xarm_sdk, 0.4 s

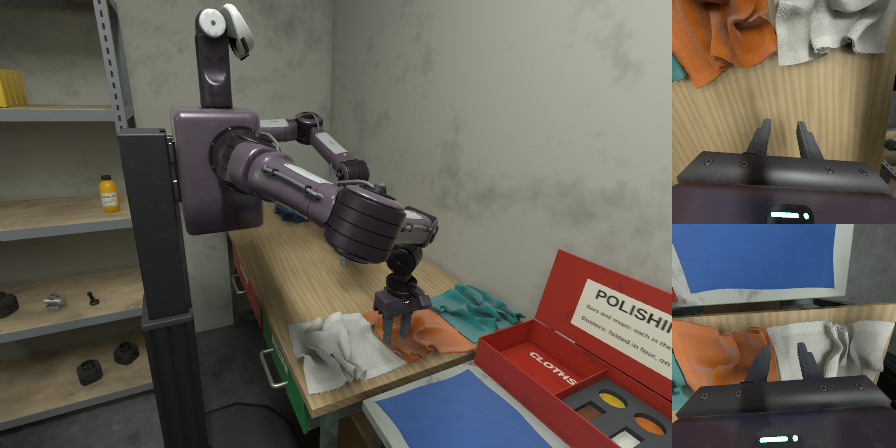R 376 -339 910, 0 0 -100, -100 -1 0, 38. L 413 -33 955, 0 0 -100, -96 29 0, 36. Base. Camera -66 -895 1441, 42 84 -34, 90 -43 3
right.set_servo_cartesian([376.5, -339.3, 909.6, 179.8, 0.1, -89.2])
right.set_gripper_position(291)
left.set_servo_cartesian([413.2, -33.3, 955.3, 179.9, 0.1, -106.7])
left.set_gripper_position(278)
base.move(0.0, 0.0, 0.0)

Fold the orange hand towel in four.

right.set_servo_cartesian([376.7, -339.1, 900.0, 179.8, 0.1, -89.2])
left.set_servo_cartesian([399.4, -80.1, 936.6, 179.8, 0.1, -100.7])
base.move(0.1, 0.2, 0.0)
